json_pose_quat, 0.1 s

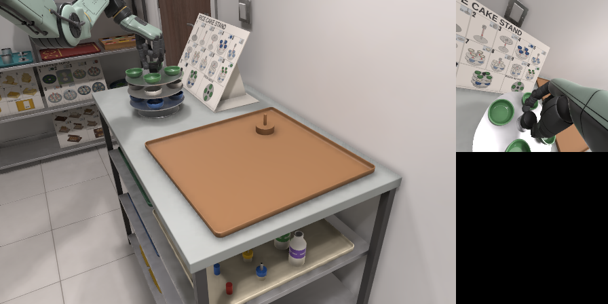R 679 357 179, 0 0 -100, 64 -77 0, 6, tips -1 38 148, 39 72 150, 8 54 84, -13 50 74. Base. Camera -34 -709 562, 61 61 -51, 69 -72 -3
{"arm": {"position": [0.679, 0.357, 0.179], "rotation": [0.001, -0.941, -0.337, -0.003], "gripper": 0.006, "thumb": [-0.001, 0.038, 0.148], "index": [0.039, 0.072, 0.150], "middle": [0.008, 0.054, 0.084], "ring": [-0.013, 0.050, 0.074]}, "base": [0.000, 0.000, 0.000]}

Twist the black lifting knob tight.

{"arm": {"position": [0.679, 0.357, 0.178], "rotation": [0.001, -0.941, -0.337, -0.002], "gripper": 0.000, "thumb": [0.010, 0.041, 0.148], "index": [0.032, 0.069, 0.148]}}
